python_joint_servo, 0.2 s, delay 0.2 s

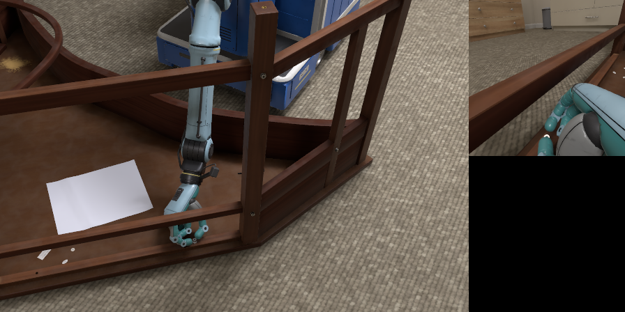R joints -21 100 39 16 8 -25 47, 975 316 46, 22 56 -80, 93 -36 1, 3, tips 20 41 128, 21 71 130, 8 51 86, -12 47 76, -26 46 69. Camera 1666 823 1287, -60 -34 -72, -51 86 2
arm.servo_j([-0.375, 1.740, 0.677, 0.277, 0.133, -0.442, 0.820])
arm.gripper.move(0.003)
arm.move_thumb(0.020, 0.041, 0.128)
arm.move_index(0.021, 0.071, 0.130)
arm.move_middle(0.008, 0.051, 0.086)
arm.move_ring(-0.012, 0.047, 0.076)
arm.move_little(-0.026, 0.046, 0.069)

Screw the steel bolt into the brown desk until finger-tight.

arm.servo_j([-0.270, 1.820, 0.477, 0.388, -0.675, -0.480, 1.276])
arm.gripper.move(0.002)
arm.move_thumb(0.020, 0.040, 0.128)
arm.move_middle(0.008, 0.052, 0.088)
arm.move_ring(-0.012, 0.048, 0.079)
arm.move_little(-0.025, 0.046, 0.070)
